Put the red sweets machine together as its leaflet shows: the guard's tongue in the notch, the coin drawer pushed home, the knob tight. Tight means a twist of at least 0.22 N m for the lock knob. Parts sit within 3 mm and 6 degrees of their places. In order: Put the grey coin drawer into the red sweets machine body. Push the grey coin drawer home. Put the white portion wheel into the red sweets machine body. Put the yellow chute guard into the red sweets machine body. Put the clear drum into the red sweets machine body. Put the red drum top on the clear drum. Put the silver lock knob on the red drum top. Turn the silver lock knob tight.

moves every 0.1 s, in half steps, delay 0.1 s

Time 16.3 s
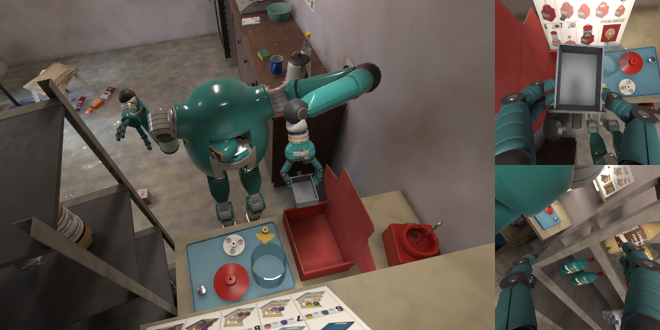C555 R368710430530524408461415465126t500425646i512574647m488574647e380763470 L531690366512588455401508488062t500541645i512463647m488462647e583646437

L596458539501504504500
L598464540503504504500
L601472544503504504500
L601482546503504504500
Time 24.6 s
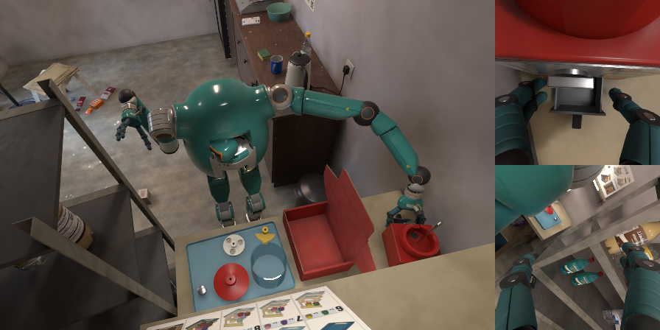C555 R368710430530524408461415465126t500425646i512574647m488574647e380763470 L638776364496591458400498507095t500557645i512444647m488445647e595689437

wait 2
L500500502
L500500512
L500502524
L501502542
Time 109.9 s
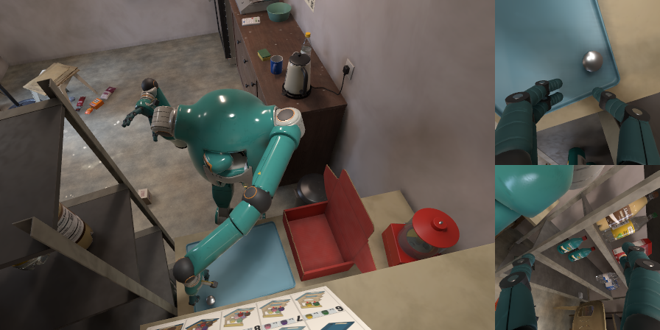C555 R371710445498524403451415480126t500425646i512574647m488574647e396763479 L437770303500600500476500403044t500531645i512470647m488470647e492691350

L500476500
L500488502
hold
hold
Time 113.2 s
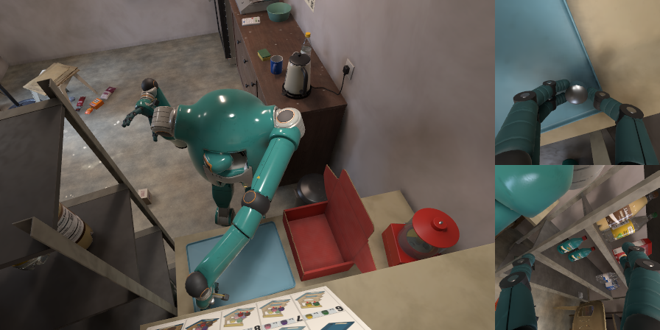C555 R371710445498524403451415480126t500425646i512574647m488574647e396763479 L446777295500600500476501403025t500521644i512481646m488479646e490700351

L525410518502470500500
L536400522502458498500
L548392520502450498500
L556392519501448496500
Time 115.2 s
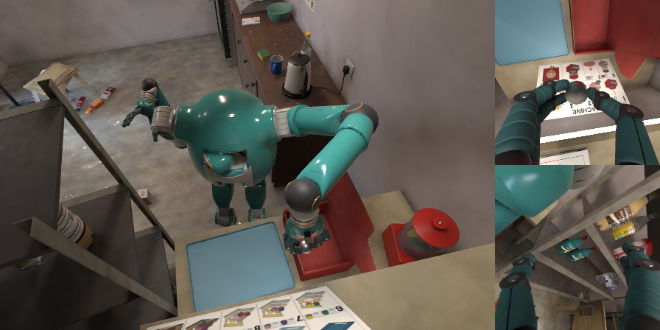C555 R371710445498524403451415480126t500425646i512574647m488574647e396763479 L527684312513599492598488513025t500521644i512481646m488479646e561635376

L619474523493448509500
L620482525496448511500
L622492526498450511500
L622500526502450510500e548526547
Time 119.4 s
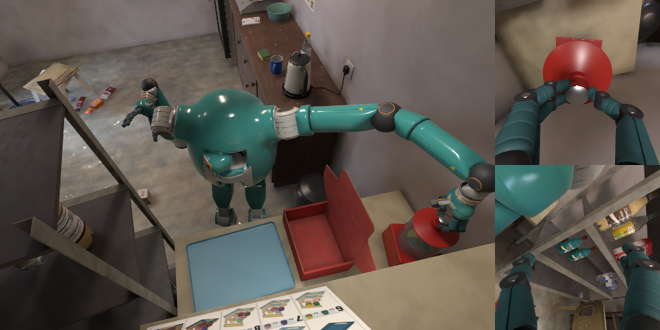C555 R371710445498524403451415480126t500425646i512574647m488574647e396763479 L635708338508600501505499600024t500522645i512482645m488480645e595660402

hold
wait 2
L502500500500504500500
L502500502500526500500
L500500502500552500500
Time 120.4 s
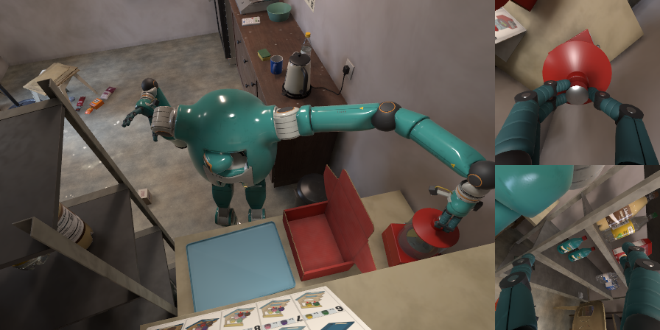C555 R371710445498524403451415480126t500425646i512574647m488574647e396763479 L635708338506600496565499576024t500522645i512482646m488480645e596661405

L500500500502612498500
L500500500502612500500i500507498m500513496
L500500498500612500500
L498502498500612498500e494494491
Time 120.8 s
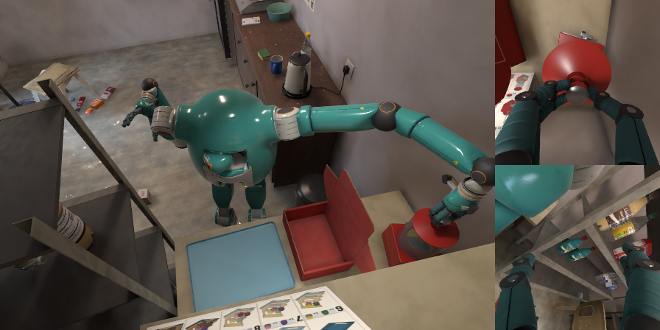C555 R371710445498524403451415480126t500425646i512574647m488574647e396763479 L636708338502600493599499514024t500522645i512482646m488480645e596662405

L498500498500612498500
L498500498502614498500
L498502498502614498500
L498500500500612498500
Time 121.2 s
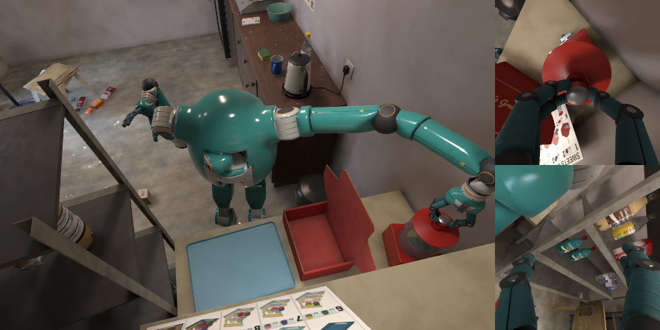C555 R371710445498524403451415480126t500425646i512574647m488574647e396763479 L636709338496600494577499436024t500523645i512482645m488481645e595661402

L496500501500612498500
L496502501502612498500
L496500501502612500500
L496500501502612500500
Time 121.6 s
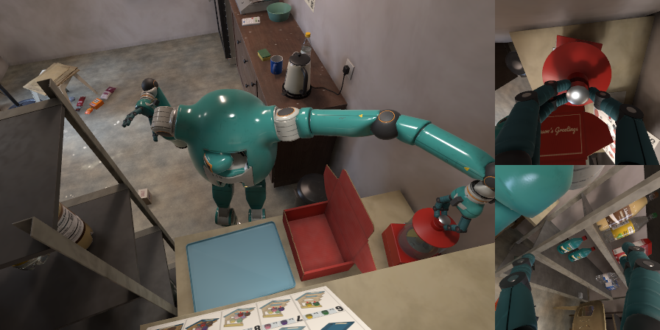C555 R371710444498524403451415480126t500425646i512574647m488574647e396763479 L636709338493600499495499400024t500523645i512483645m488481645e593661397

L496502501500612500500e490498488
L496502503500612498500
L496502503502612498500
L496502503502614500500
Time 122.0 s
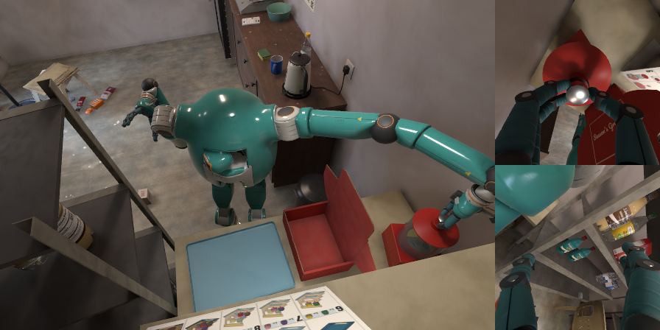C555 R371710444498524403451415480126t500425646i512574647m488574647e396763478 L636709338495600504423499436024t500522645i512482646m488481645e591661393

L497500505502612500500
L497500505502612498500
L499502504500612500500
L499502504500612500500
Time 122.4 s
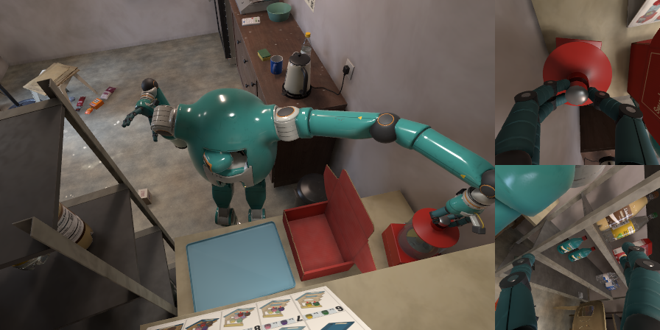C555 R371710444498524403451415480126t500425646i512574647m488574647e396763478 L635709338501600507401500514024t500521645i512481646m488480645e592661393

L501500504502612500500
L501500504502604498500
L501498504500566500500
L501494504500524500500
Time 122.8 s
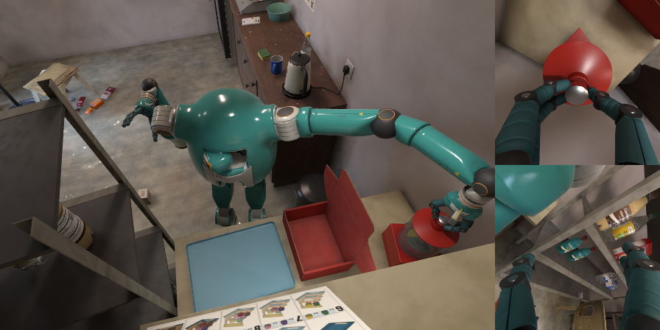C555 R371710444498524403451415480126t500425646i512574647m488574647e396763478 L635709338505600505439499579024t500521645i512481646m488480645e594662398

hold
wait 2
L500498502500500500500
hold
hold
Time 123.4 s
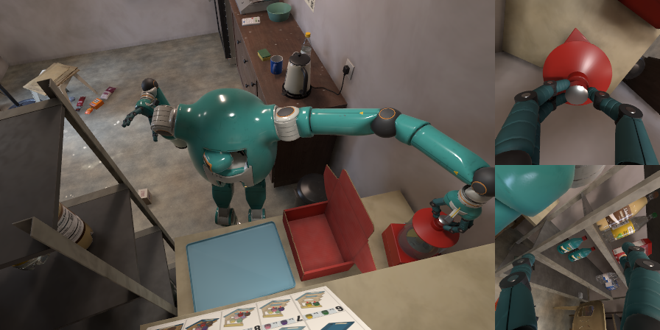C555 R371710444498524403451415480126t500425646i512574647m488574647e396763478 L635709338506600505443499582024t500521645i512481646m488479645e594662399

hold
L500500500500500500500
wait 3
L500496502500494500500t500489496i500506498m500509497
L503494504500486500500t500497499i500502499m500503499
L503494504496468503500t500501500i500499500m500499500
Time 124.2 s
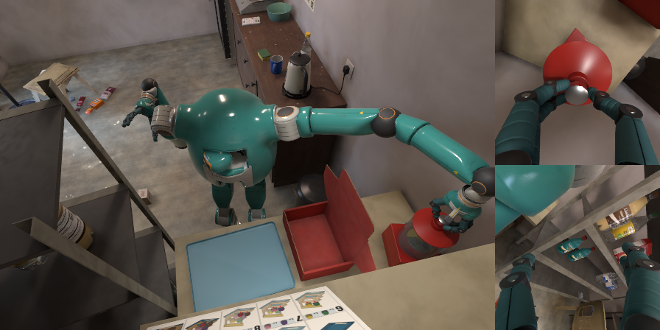C555 R371710444498524403451415480126t500425646i512574647m488574647e396763478 L635709338506600505442499581024t500521645i512481646m488479646e594662399

L500494502494446503500t500502500i500498500m500498500
L500494502494420501500t500503500i500497500m500497500
L498496502494400501500t500504500i500496500m500496500
L498498502494390503500t500505500i500494500m500495501
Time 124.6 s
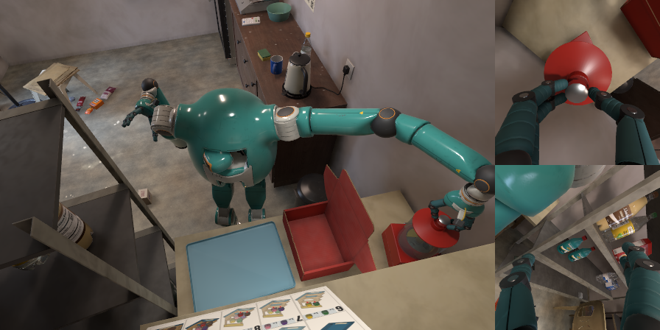C555 R371710445498524403451415480126t500425646i512574647m488574647e396763478 L635708338503600503416501553030t500524645i512477647m488477646e594662399

L500498500492388503500i500493500
L500498498494388503500i500496500
L500498500496388503500i500499500
L500500500498390502500
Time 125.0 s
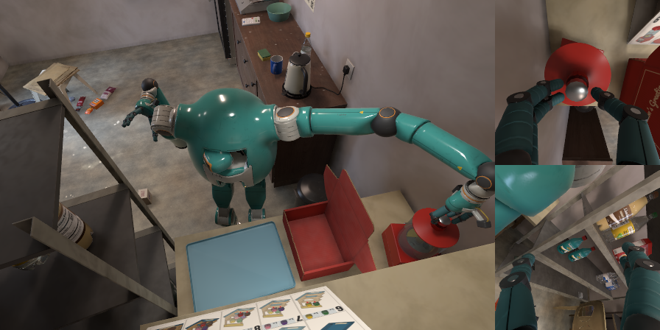C555 R371710445498524403451415480126t500425646i512574647m488574647e396763478 L635707338501600500403501474040t500529645i512471647m488472647e595662400

L500500500498390502500e498496502
L500500498498388500500
L502500498500388500500
L502500500500388502500
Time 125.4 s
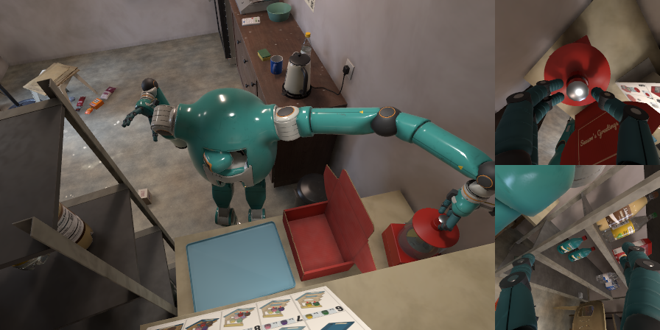C555 R371710445498524403451415480126t500425646i512574647m488574647e396763478 L635707338500600500453500412041t500529645i512471647m488472647e595662400

L502500500498388502500
L502500502498388500500
L502500502500388500500e497494496
L500500500500388502500
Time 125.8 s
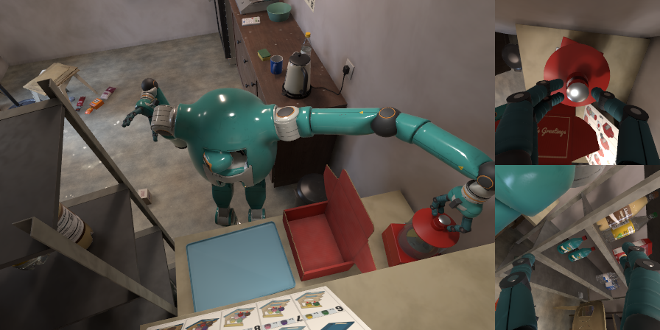C555 R371710444498524403451415480126t500425646i512574647m488574647e396763478 L636707338501600500534499406041t500529645i512471647m488472647e595662400

L500498500500388502500
L500500502500388502500
L500500502500390500500
L500500502500390500500
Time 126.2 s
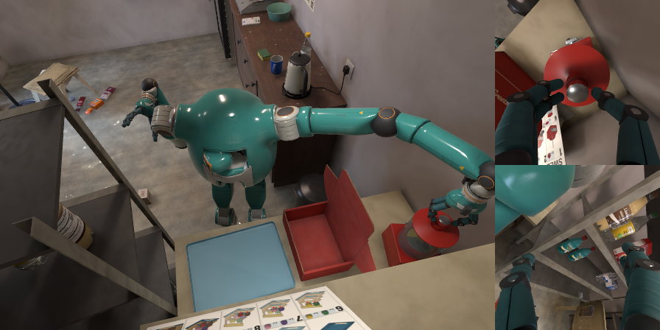C555 R371710444498524403451415480126t500425646i512574647m488574647e396763478 L636707338500600500592500462041t500529645i512471647m488472647e594661399

L500500502500388502500
L500500502498388502500e498494500
L500500500498388500500
L498500500500388500500
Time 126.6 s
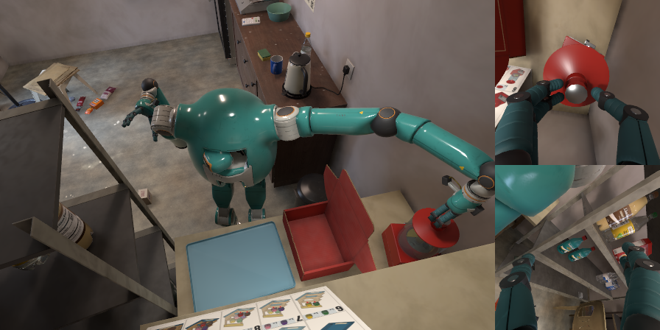C555 R371710444498524403451415480126t500425646i512574647m488574647e396763478 L636707339500600501591500542041t500529645i512471647m488472647e594661399

L498500502500388502500
L498500500498388502500
L500500500498394502500
L500500500500428502500
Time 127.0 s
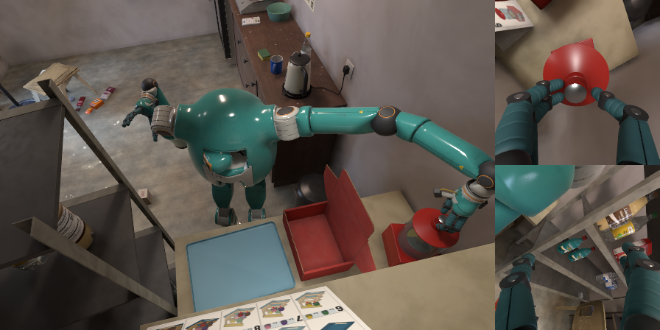C555 R371710445498524403451415480126t500425646i512574647m488574647e396763478 L636707339500600500540500592041t500529645i512471647m488472647e594661400

L498500500500466500500
L500500500500484500500
L500500500500486500500
L500500500500486500500
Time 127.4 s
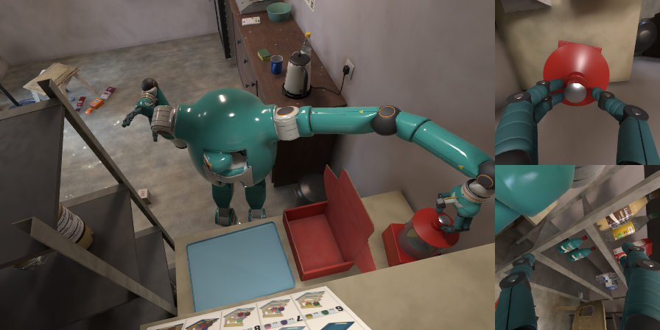C555 R371710444498524403451415480126t500425646i512574647m488574647e396763478 L635707339500600500496500600041t500529645i512471647m488472647e594661400

L500500500500486500500
L500500500500486500500
L500500500500486500500
L500500500500486500500
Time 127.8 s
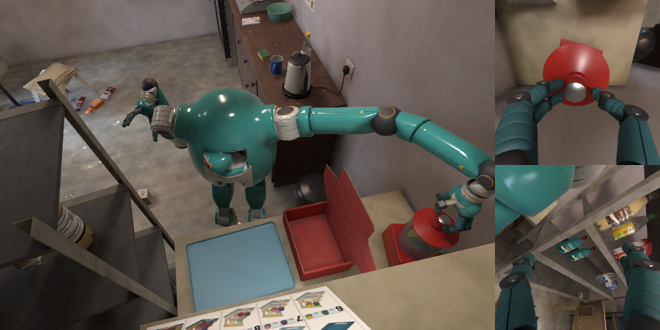C555 R371710445498524403451415480126t500425646i512574647m488574647e396763478 L635707339500600500484500599041t500529645i512471647m488472647e594661400

L500500500500486500500
L500500500500486500500
L500500500500486500500
L498500498500486500500e496490499
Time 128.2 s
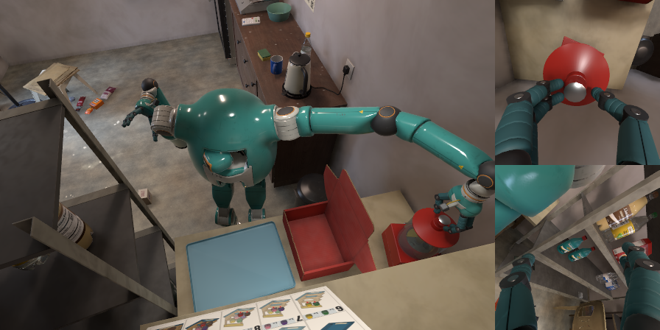C555 R371710445498524403451415480126t500425646i512574647m488574647e396763478 L635707339500600500473500596041t500529645i512471647m488472647e594661400

L495502497500486502500e491482495
L498500498500486502500e487476496
L502500502500488500500e489478496
hold
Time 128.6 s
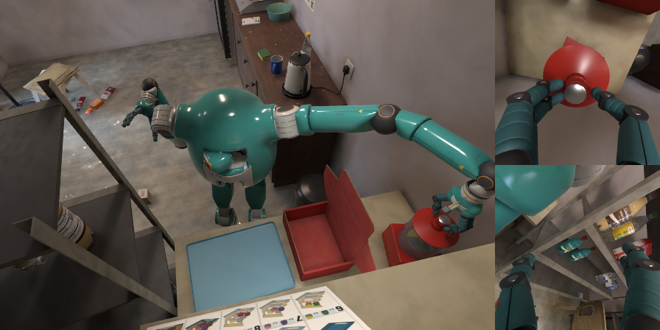C555 R371710445498524403451415480126t500425646i512574647m488574647e396763478 L635707338499600500463499593041t500529645i512471647m488472647e593658399

hold
L502496502
hold
hold
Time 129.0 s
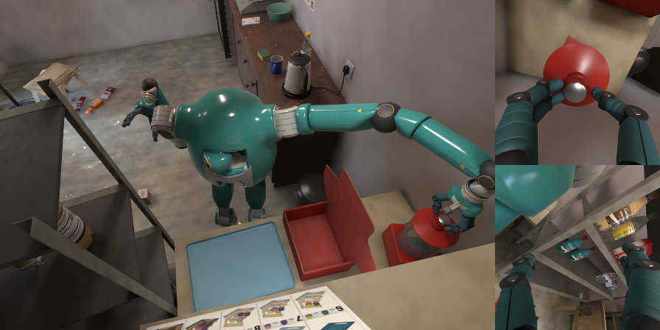C555 R371710445498524403451415480126t500425646i512574647m488574647e396763478 L635707339499600500461500592041t500529645i512471647m488472647e592656399

L500502500500506500500t500492500i500508500m500508500
L500502500500516498500t500488500i500512500m500512500
L500500500500540498500t500488500i500512500m500512500
L500500500500564500500t500497500i500501500m500501500e506512499
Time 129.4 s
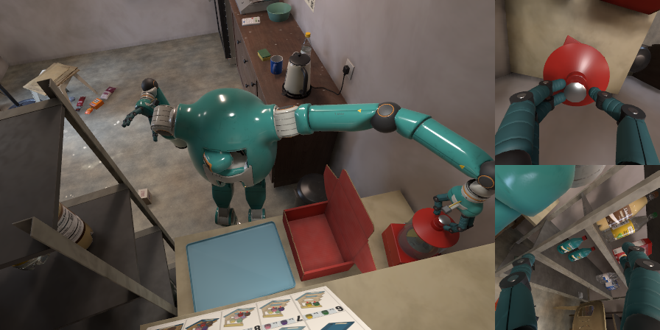C555 R371710444498524403451415480126t500425646i512574647m488574647e396763478 L635707339500600500466500594030t500523646i512476647m488477647e592656399

L500500500502590500500t500495497i500504497m500505497
L502500500502608500500t500488494i500509496m500510495
L500500498500616500500t500484493i500513495m500514495
L500500498500616498500
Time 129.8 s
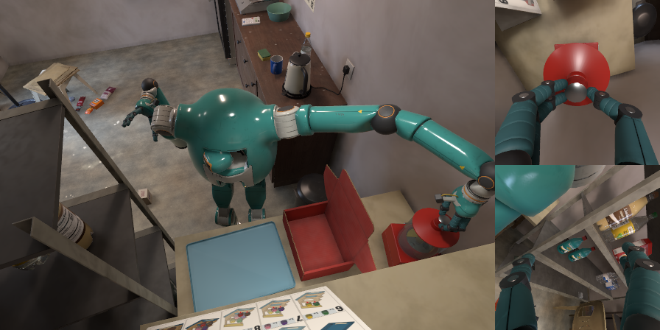C555 R371710444498524403451415480126t500425646i512574647m488574647e396763478 L636707338500600501527499596026t500521645i512478646m488478647e593658399

L497498496500616498500t500484494i500513496m500513496
L497498496500618498500
L497498496500618500500i500512497
L495498497500616500500
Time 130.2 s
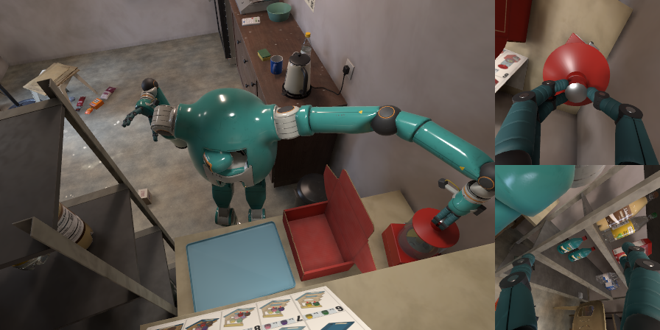C555 R371710445498524403451415480126t500425646i512574647m488574647e396763478 L636708338500600500591500542025t500521645i512479646m488479646e593659399

L493498497500616498500
L493498497500618498500
L493498497502618498500
L493498497502618498500
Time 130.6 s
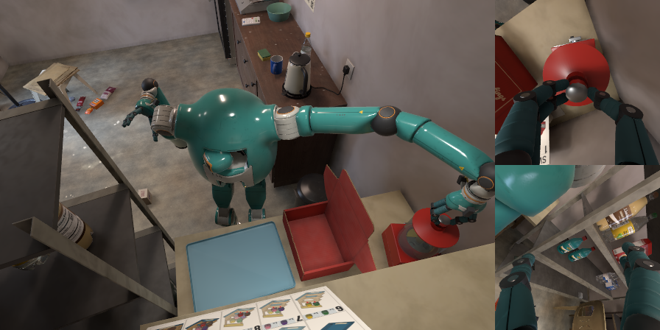C555 R371710445498524403451415480126t500425646i512574647m488574647e396763478 L636708338500600500591500458025t500522645i512480646m488480646e594660399

L492498499500618500500
L492498499500616500500e499496506
L492498499500616500500e499494504
L492498501500618500500
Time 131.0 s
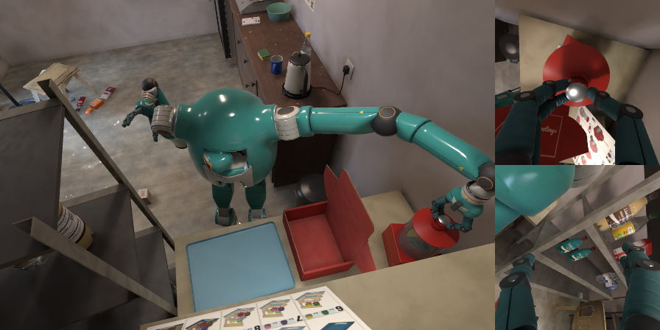C555 R371710444498524403451415480126t500425646i512574647m488574647e396763478 L636708338501600500527500404025t500522645i512480646m488480646e594660399

L492498501500618500500
L492498503500618498500
L492498503500616498500
L495498505502616500500
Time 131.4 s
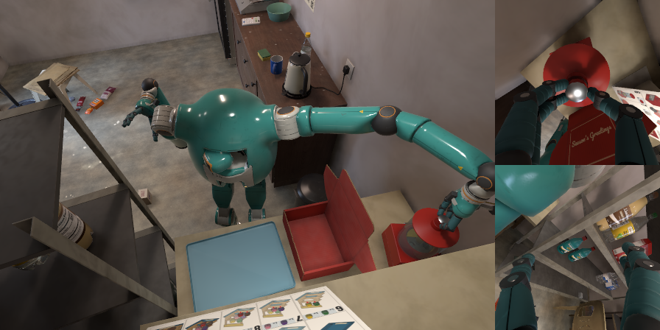C555 R371710444498524403451415480126t500425646i512574647m488574647e396763478 L635708338501600499444500417025t500522645i512479646m488480646e594660400

L495498505502618500500
L495498505500618500500
L497498505500616500500
L499500504502616500500e497498496
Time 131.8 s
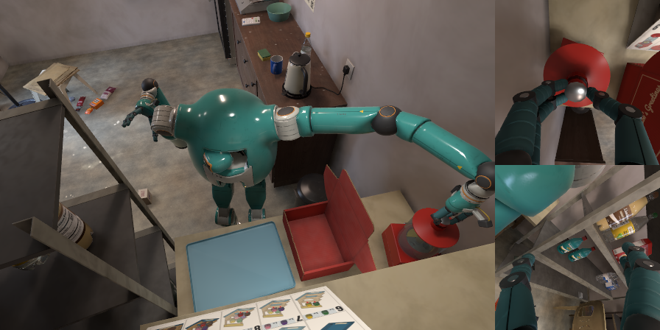C555 R371710444498524403451415480126t500425646i512574647m488574647e396763478 L635708338500600499401500489025t500521645i512478647m488479646e595661401

L499500504502618500500i500514495
L501498504502610500500
L501498504500568500500
L498498502500524500500
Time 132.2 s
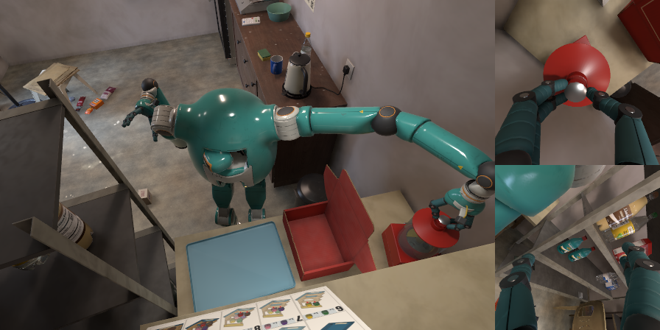C555 R371710444498524403451415480126t500425646i512574647m488574647e396763478 L635708338500600500426500567025t500520645i512478647m488479646e594661400

L498498502500504500500
hold
Lt500488496i500511497m500510497
L498498502500496500500t500496499i500504499m500503499
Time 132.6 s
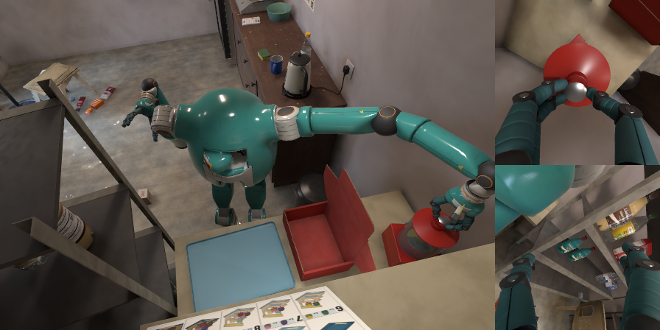C555 R371710444498524403451415480126t500425646i512574647m488574647e396763478 L635708338500600500434500575025t500520645i512478647m488479646e595661400

L498498502500488500500t500501500i500499500m500499500
L498500502500468500500t500502500i500498500m500498500
L498500500500444500500t500503500i500497500m500498500
L498500500500416502500t500504500i500496500m500497500
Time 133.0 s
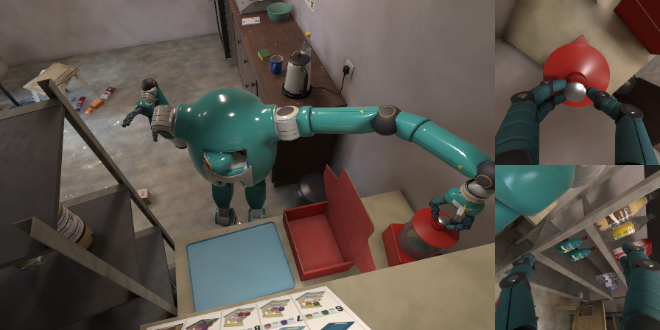C555 R371710444498524403451415480126t500425646i512574647m488574647e396763478 L635708339500600500426500567029t500522645i512476647m488476647e595661401

L498500500500394502500t500506500i500495499m500496499e496492499
L500502498500384502500t500505500i500497499
L497500496500382502500i500499500m500498500
L500500498500380502500t500502500
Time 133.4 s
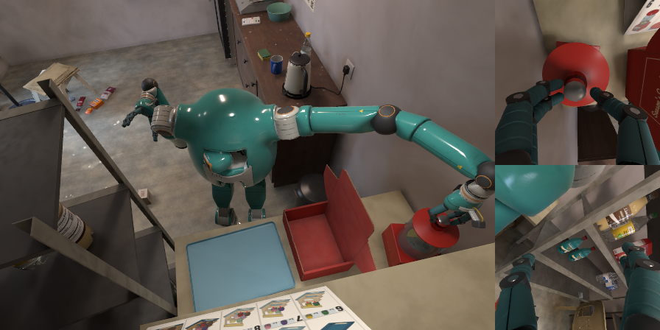C555 R371710445498524403451415480126t500425646i512574647m488574647e396763478 L635708338500600500400499490040t500528645i512471646m488472646e594660400

L500500500500380500500
L502502500500382500500
L502500500500382502500
L500500498500382502500
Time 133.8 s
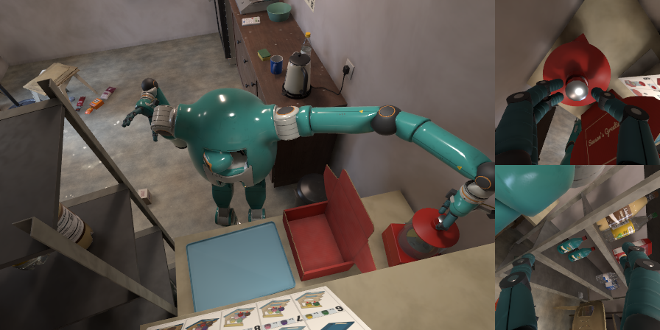C555 R371710445498524403451415480126t500425646i512574647m488574647e396763478 L635708338500600500444500417041t500529645i512471647m488471647e594661400

L500500500500380500500
L502500502500380500500e498494500
L502500502498382502500
L502498500498382502500
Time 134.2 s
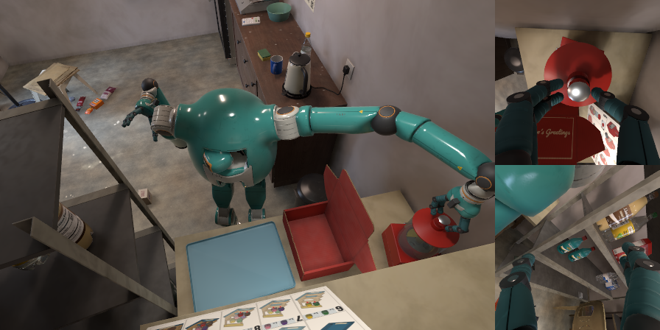C555 R371710445498524403451415480126t500425646i512574647m488574647e396763478 L635708338500600500529500404041t500529645i512471647m488471647e594660400

L502500500500382502500
L500500500500382500500
L500500502500380500500
L500500502500380502500e496496503
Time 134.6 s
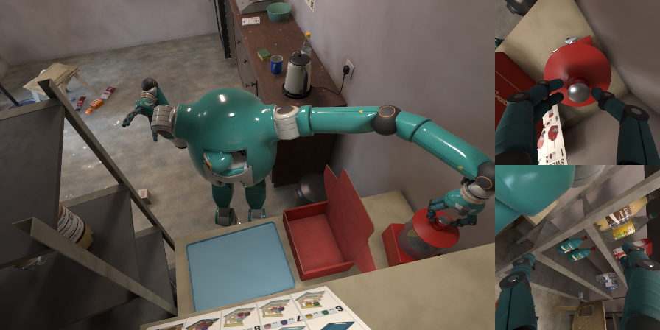C555 R371710444498524403451415480126t500425646i512574647m488574647e396763478 L635708338500600500592500461041t500529645i512471647m488471647e594660400

L500500502500382502500
L500500500498382502500
L498502500500382500500
L498500502500382502500
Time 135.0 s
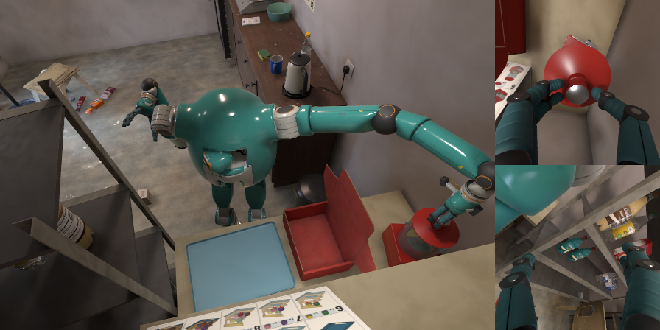C555 R371710444498524403451415480126t500425646i512574647m488574647e396763478 L635708338500600500589500547041t500529645i512471647m488471647e594660400

L498500502498380502500e498492500
L500500502498380502500
L498498500500388500500
L500498500500420500500
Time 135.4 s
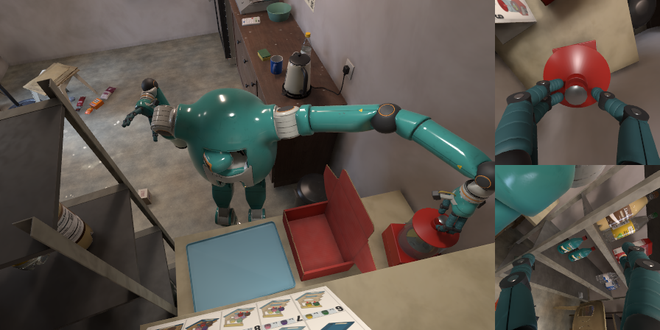C555 R371710445498524403451415480126t500425646i512574647m488574647e396763478 L635708339500600500521500598041t500529645i512471647m488471647e594659401

L500500500500454500500
L500500500500472502500
L500500500500476502500
L500500500500476500500
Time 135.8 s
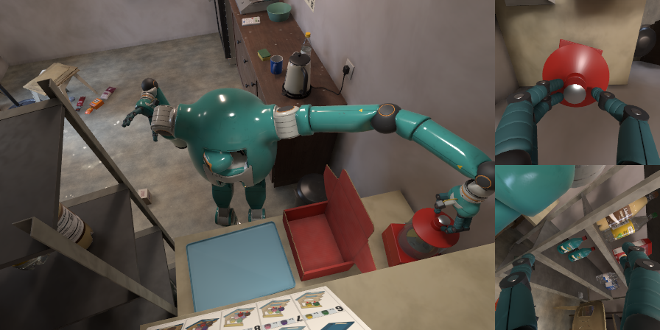C555 R371710445498524403451415480126t500425646i512574647m488574647e396763478 L635708339500600500486500599041t500529645i512471647m488471647e594659401

L498500500500476500500
L498500498500476500500
L500502498500476500500e493488497
L500502498500480500500e487474492
